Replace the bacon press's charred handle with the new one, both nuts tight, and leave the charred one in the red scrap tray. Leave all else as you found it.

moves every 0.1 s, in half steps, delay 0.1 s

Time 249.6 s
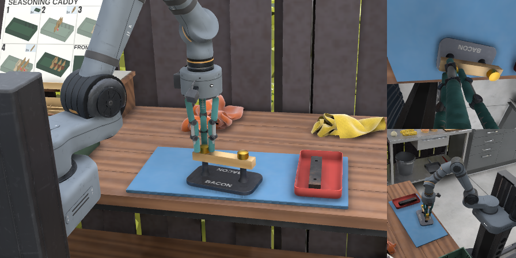C522 R496645578500600500596500527026e466529549

R500500500500618500500
R500500500500616500500
R500500500500616500500
R500500500498618499500
R500500500498618499500
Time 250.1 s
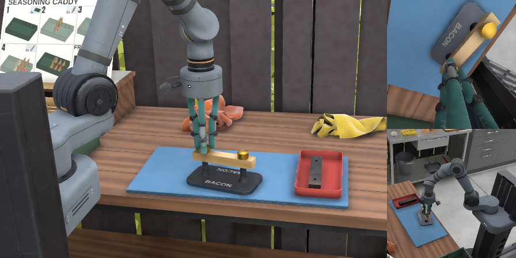C522 R496645578499600500567500426025e464530551

R500500500500616500500
R500500500501616498500
R500500500500618497500
R500500500498618499500
R500500500498618499500
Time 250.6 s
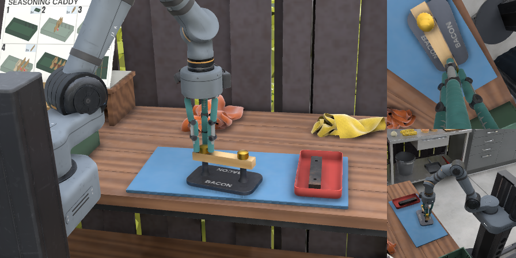C522 R496645578500600500463500407025e461531553

R500500500498616499500
R500500500500616497500
R500500500500618497500
R500500500500620500500
R500500500500618500500
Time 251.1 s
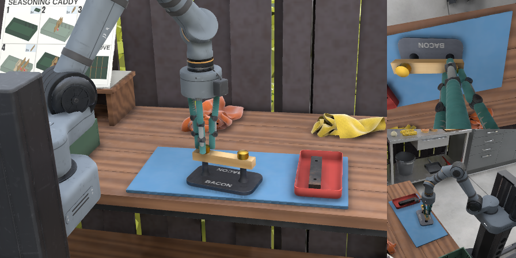C522 R496645578500600500401500490026e459532554

R500500500498596499500
R500500500498570499500
R500500500500546500500
R500500500500526500500
R500500500498514499500
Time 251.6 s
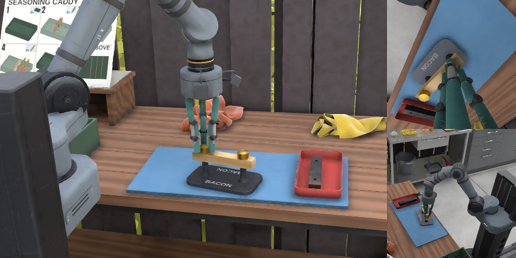C522 R496645578499600500416499554026e458533555

hold
hold
R500500500500500500515
hold
hold
